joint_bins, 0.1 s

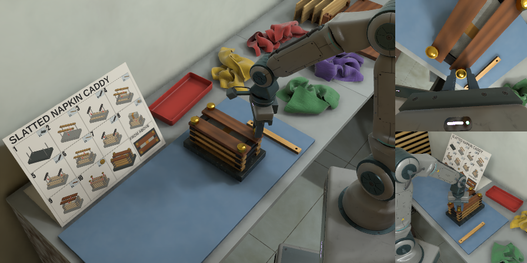R joints 39 10 17 128 -4 42 -39, 398 -150 143, 1 1 -100, 32 -95 0, 24. Torso joints 501. Base. Camera 350 760 1091, 17 -66 -73, -97 -24 0

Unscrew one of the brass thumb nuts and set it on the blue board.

133 129 133 127 126 128 86 0 128 128 128 128
